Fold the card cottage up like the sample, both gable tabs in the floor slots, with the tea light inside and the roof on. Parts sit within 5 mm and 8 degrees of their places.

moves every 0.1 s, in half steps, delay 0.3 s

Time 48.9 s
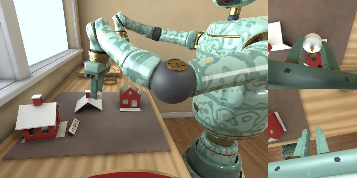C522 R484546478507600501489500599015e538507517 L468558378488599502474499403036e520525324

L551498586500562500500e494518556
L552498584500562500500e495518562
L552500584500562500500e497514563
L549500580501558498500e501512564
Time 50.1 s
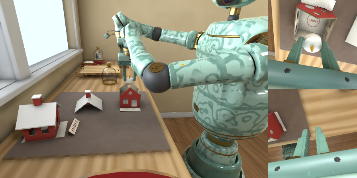C522 R484546478507600501489500599015e538507517 L496559426499599511400500490036e518532356

hold
L500524496
L498550492e514550496
L499562493
L500564496
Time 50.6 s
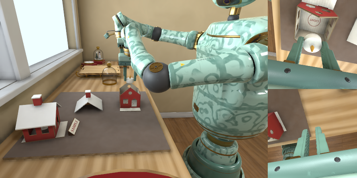C522 R484546478507600501489500599015e538507517 L496559426499599511400500490036e518532357

L501566498
L503566499
L502560501e527550506
L500554500e527544506
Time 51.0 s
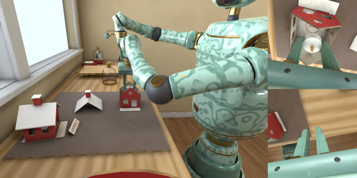C522 R484546478507600501489500599015e538507517 L496572425499599511400500490036e522543356

L501542498
L501528498
L503516499
hold
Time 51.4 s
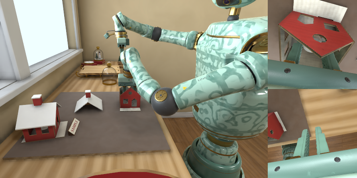C522 R484546478507600501489500599015e538507517 L496585425499599511400500491036e527553357

hold
L500500500500500500510
hold
L502500501
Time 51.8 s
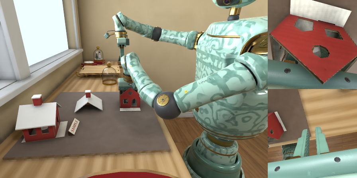C522 R484546478507600501489500599015e538507517 L496589425499599511400500491036e529556357

hold
R498500495 L503494499
R484506471498498508500 L500464500
R469514441497496517500 L500430500
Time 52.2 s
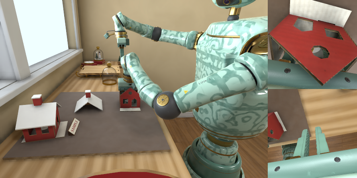C522 R484546478507600501489500599015e538507517 L496590425499599511400500491046e529556357

R455518416496494523500 L501402498
R448520405496494528500 L503388490
R445522398495494529500 L511390467e465418464
R444522395495494529500 L520402443
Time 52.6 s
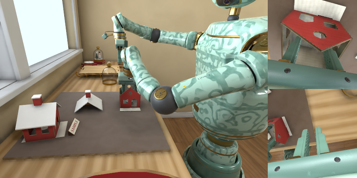C522 R479548469499600500487500599015e535509514 L496580425498599511400500491046e526551357

R444520395495494529500 L531428416498502499500
R444520395495494529500 L537450397497502498500
R444520395495494529500 L539462389497500498500
R445520401495494529500 L539466389497500498500
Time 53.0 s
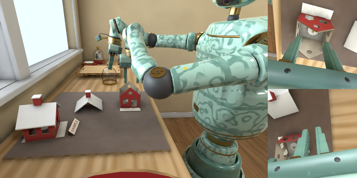C522 R466553447479598496483500599015e527516501 L499558416498599511400499491046e518534349

R454524415494494527500 L538468395497500498500
R463532431495496522500 L534472407497500498500
R477538455497498514500 L529476423497500498500e532456422
R489540478500498509500 L522482439
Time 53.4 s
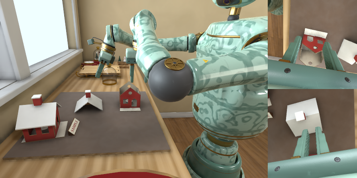C522 R454558426460591492478499598015e522523485 L507550393498600509400499491046e519524325

R497524494 L514490467
R500508500 L506496490
L501498498498500499500
hold
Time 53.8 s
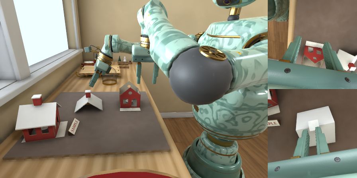C522 R450566418453587490477499597015e522529478 L513545377499600508400499491046e526516308

hold
hold
hold
hold
hold
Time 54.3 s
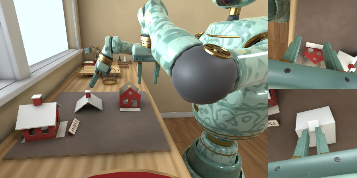C522 R450566418452587490477499597015e522529478 L513545377499600507400500491046e527515307

R500504500500500500537
R497510501
R493518501499500502500
R491522500499502502500
R491526500
R488526500
R488524500499500502500
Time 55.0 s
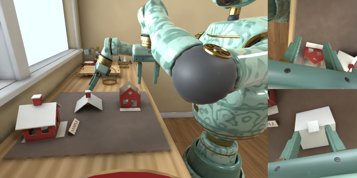C522 R449568418452587489477499597052e522531478 L513545377499600507400500491046e527515307

R489520499
R492516498
R495510497
R498504499
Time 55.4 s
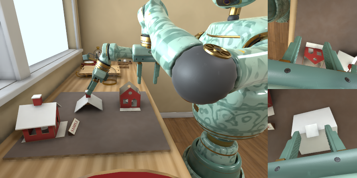C522 R446574418451587490478499597052e523533476 L513545377499600507400500491046e527515307

R500500500
hold
hold
R502498501500500500470
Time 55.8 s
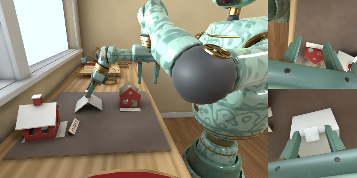C522 R445577417451587490477499597052e523534474 L513545377499600507400500491046e527515307

hold
hold
hold
R501494498
R501462498
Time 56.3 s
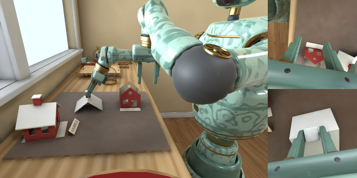C522 R445577418451587489477499597025e523534474 L513545377499600507400500491046e527515307

R502424501
R503398502
R508388502
R532394504501502498500
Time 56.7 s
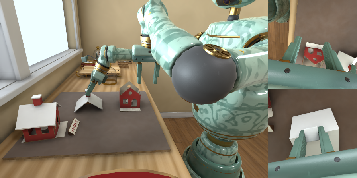C522 R445574417451587489478499597025e522533474 L513545377499600507400500491046e527515307

R560414511501504498500
R591448517500506500500
R612482521501508498500
R620498523502508497500
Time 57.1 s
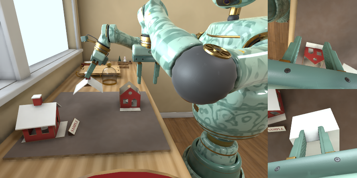C522 R448551418451587490478499598025e520522476 L513545377499600507400500491046e527515307

R620504523502508497500
R612506521500508496500
R601504520500508496500
R577504513502506497500
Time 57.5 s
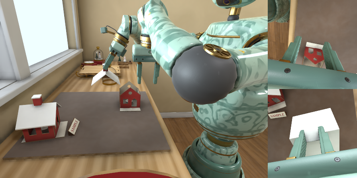C522 R469544422450586492483499599025e523518490 L513545377499600507400500491046e527515307

R552506509502504497500
R533506507
R522502505
R512500502500502500500
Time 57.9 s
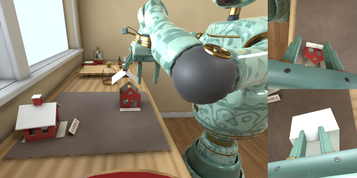C522 R490544426450586495488499599025e526512498 L513545377499600507400500491046e527515307

hold
hold
hold
R499516502504500500500
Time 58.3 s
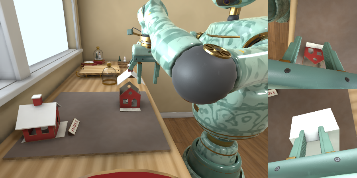C522 R495545427451587496490499599025e526510500 L513545377499600507400500491046e527515307

R498532503511500501500
R496536503513500501500
R496534503513500501500
R498528503
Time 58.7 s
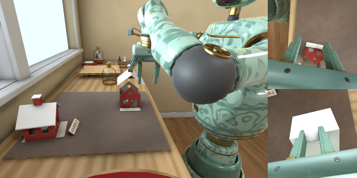C522 R495546427451587497490497599025e526511499 L513545377499600507400500491046e527515307

R502524501502500501500
R503516490
R504508480e493512480
R502506485496500500500
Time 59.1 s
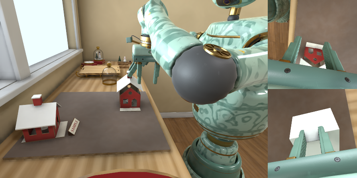C522 R494554427450587505490489599025e525513496 L513545377499600507400500491046e527515307

R500510496488500500500
R501512507485500498500
R500514512487500499500
R501516507491500500500
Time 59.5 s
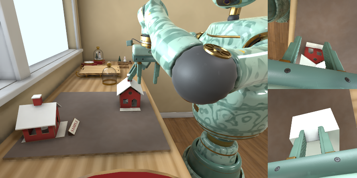C522 R494557425450587504490490599025e524516494 L513545377499600507400500491046e527515307

R501514503
R502508501
hold
R500504500
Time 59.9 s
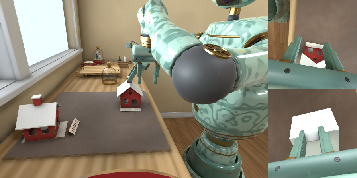C522 R494560426451587496490499599025e527523500 L513545377499600507400500491046e527515307

hold
R500504500500500500520
hold
hold
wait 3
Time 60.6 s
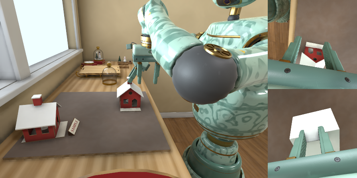C522 R494561426451587495490500599025e527524500 L513545377499600507400500491046e527515307

R502494501
R505470503
R511444509
R526428519
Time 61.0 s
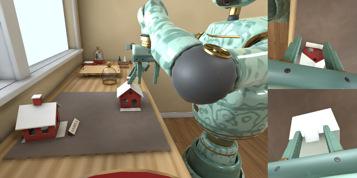C522 R494561426451587495490500599045e527524500 L513545377499600507400500491046e527515307

R538428530
R548438538503500499500
R553448541
R549460536
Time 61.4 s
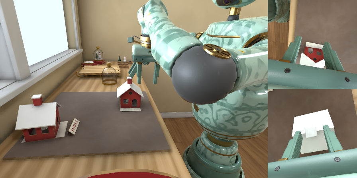C522 R497551428450587495490500599045e527515502 L513545377499600507400500491046e527515307

R538470530
R521484516
R507494504
hold
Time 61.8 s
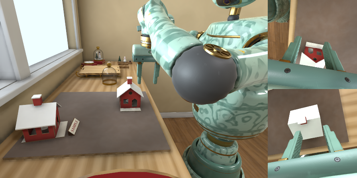C522 R507540436450587496490499599045e532503510 L513545377499600507400500491046e527515307

hold
hold
hold
hold
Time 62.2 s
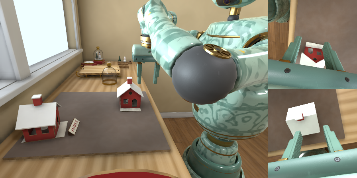C522 R510537438451587496490499599045e534501512 L513545377499600507400500491046e527515307

hold
hold
hold
hold
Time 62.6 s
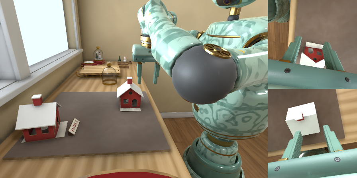C522 R510537438451587496490499599045e534501512 L513545377499600507400500491046e527515307

hold
hold
hold
hold
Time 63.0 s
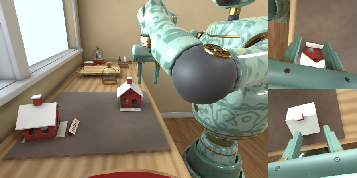C522 R510537438451587496490499599045e534501511 L513545377499600507400500491046e527515307

done
